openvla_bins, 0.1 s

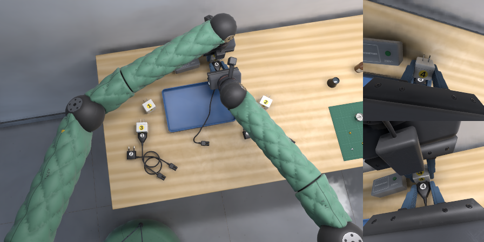R 134 -209 1064, -16 -62 77, 98 -20 5, 33. L 127 -245 1073, 0 20 98, 98 -18 4, 39. Camera 1042, 0 -21 -98

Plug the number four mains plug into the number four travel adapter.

128 124 129 128 128 128 45 128 128 128 128 128 128 59
